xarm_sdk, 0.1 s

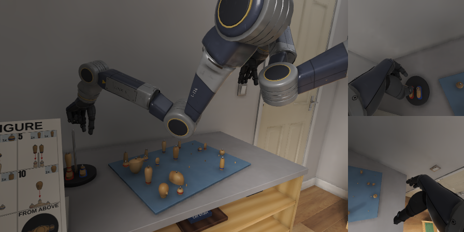R 507 -64 369, 0 0 -100, 100 0 0, 96, tips 15 -12 123, 21 106 124, 4 106 125, -13 107 122, -28 104 102. L 467 592 177, 0 -3 -100, -75 -66 2, 18, tips 15 -23 124, 16 -70 125, 6 -44 74, -10 -40 66, -21 -39 60. Base. Camera -250 414 394, 95 -20 -22, -19 -98 4
right.set_servo_cartesian([507.2, -63.8, 368.9, -179.9, 0.1, 90.0])
right.set_gripper_position(850)
right.move_thumb(14.9, -12.0, 123.1)
right.move_index(21.1, 105.6, 124.2)
right.move_middle(3.9, 106.3, 125.3)
right.move_ring(-12.6, 106.7, 121.6)
right.move_little(-28.2, 104.4, 102.2)
left.set_servo_cartesian([467.2, 592.4, 177.1, 179.0, -1.6, -49.0])
left.set_gripper_position(163)
left.move_thumb(14.9, -23.5, 124.3)
left.move_index(15.6, -70.1, 125.5)
left.move_middle(6.3, -43.7, 73.8)
left.move_ring(-9.6, -40.4, 65.9)
left.move_little(-21.2, -39.1, 59.7)
base.move(0.0, 0.0, 0.0)

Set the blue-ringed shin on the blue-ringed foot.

right.set_servo_cartesian([507.0, -64.1, 368.8, -179.8, 0.2, 90.0])
left.set_servo_cartesian([487.8, 546.2, 184.6, 177.7, -2.6, -41.7])
left.set_gripper_position(169)
left.move_thumb(15.0, -22.9, 124.4)
left.move_index(15.5, -70.5, 125.5)
left.move_middle(6.2, -43.8, 73.2)
left.move_ring(-9.6, -41.0, 65.6)
left.move_little(-20.8, -39.2, 59.6)
base.move(0.1, 0.1, 0.0)
